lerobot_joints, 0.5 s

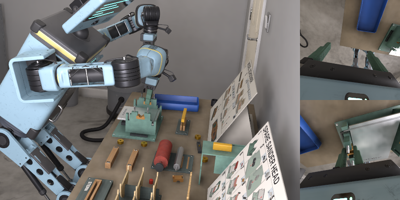R joints 133 9 -95 94 109 -88 83, 435 24 91, -15 -1 -99, 1 -100 0, 21. L joints 140 63 -77 125 -66 108 -113, 386 281 211, 0 0 -100, 0 -100 0, 110. Torso joints 321. Base. Camera 713 -1554 752, -16 91 -38, 98 19 4
{"right_j1.pos": 133.2, "right_j2.pos": 9.4, "right_j3.pos": -94.7, "right_j4.pos": 94.3, "right_j5.pos": 108.9, "right_j6.pos": -87.5, "right_j7.pos": 82.9, "right_grip.pos": 19, "left_j1.pos": 140.0, "left_j2.pos": 63.0, "left_j3.pos": -77.1, "left_j4.pos": 124.9, "left_j5.pos": -66.5, "left_j6.pos": 107.9, "left_j7.pos": -113.3, "left_grip.pos": 100, "t1.pos": 320.8, "forward.pos": 0.0, "left.pos": 0.0, "turn_left.pos": 0.0}

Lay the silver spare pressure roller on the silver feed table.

{"right_j1.pos": 133.2, "right_j2.pos": 9.4, "right_j3.pos": -94.7, "right_j4.pos": 94.4, "right_j5.pos": 108.9, "right_j6.pos": -87.5, "right_j7.pos": 82.9, "right_grip.pos": 32, "left_j1.pos": 140.1, "left_j2.pos": 62.9, "left_j3.pos": -77.1, "left_j4.pos": 124.9, "left_j5.pos": -66.5, "left_j6.pos": 107.9, "left_j7.pos": -113.3, "left_grip.pos": 100, "t1.pos": 320.8, "forward.pos": 0.0, "left.pos": 0.0, "turn_left.pos": 0.0}
